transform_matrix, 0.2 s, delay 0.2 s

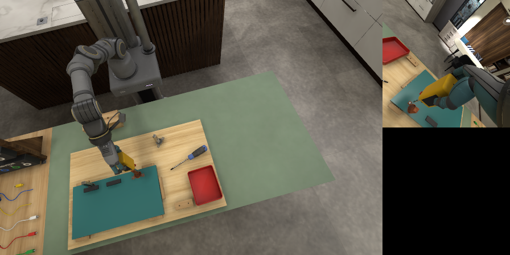R 676 1 1137, -2 0 -100, 100 0 -2, 36, tips 12 14 104, 18 62 105, 3 63 105. Base. Camera 920 246 1774, -43 4 -90, 25 96 -8
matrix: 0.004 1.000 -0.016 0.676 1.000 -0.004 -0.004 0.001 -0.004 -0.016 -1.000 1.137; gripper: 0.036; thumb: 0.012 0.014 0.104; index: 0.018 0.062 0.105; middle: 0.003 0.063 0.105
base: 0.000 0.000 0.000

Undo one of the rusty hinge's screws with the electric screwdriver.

matrix: 0.001 1.000 -0.011 0.679 1.000 -0.001 -0.003 0.001 -0.003 -0.011 -1.000 1.096; gripper: 0.021; thumb: 0.015 0.047 0.093; index: 0.018 0.041 0.099; middle: 0.004 0.051 0.102
